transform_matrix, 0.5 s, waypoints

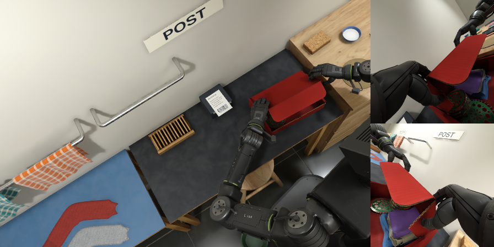R 414 -325 165, 39 40 -83, 78 34 53, 43, tips 13 12 105, 17 67 106, 4 67 105, -10 68 102, -23 69 92. L 478 -92 166, 19 -52 -84, -49 69 -54, 43, tips 13 -12 105, 17 -67 106, 3 -67 105, -10 -68 102, -23 -69 92. Base. Camera 138 340 1502, 38 -10 -92, -67 -72 -19
right matrix: -0.494 0.778 0.388 0.414 0.850 0.338 0.404 -0.325 0.183 0.529 -0.829 0.165; gripper: 0.043; thumb: 0.013 0.012 0.105; index: 0.017 0.067 0.106; middle: 0.004 0.067 0.105; ring: -0.010 0.068 0.102; little: -0.023 0.069 0.092
left matrix: -0.853 -0.487 0.191 0.478 -0.509 0.689 -0.516 -0.092 0.119 -0.537 -0.835 0.166; gripper: 0.043; thumb: 0.013 -0.012 0.105; index: 0.017 -0.067 0.106; middle: 0.003 -0.067 0.105; ring: -0.010 -0.068 0.102; little: -0.023 -0.069 0.092
base: 0.000 0.000 0.000

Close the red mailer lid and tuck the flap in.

right matrix: -0.499 0.744 0.445 0.404 0.857 0.344 0.385 -0.322 0.133 0.573 -0.809 0.150; gripper: 0.042; thumb: 0.015 0.012 0.105; index: 0.018 0.067 0.106
left matrix: -0.851 -0.458 0.256 0.468 -0.520 0.675 -0.524 -0.090 0.067 -0.579 -0.813 0.150; gripper: 0.040; thumb: 0.015 -0.013 0.105; index: 0.017 -0.066 0.105; ring: -0.010 -0.067 0.102; little: -0.023 -0.070 0.092
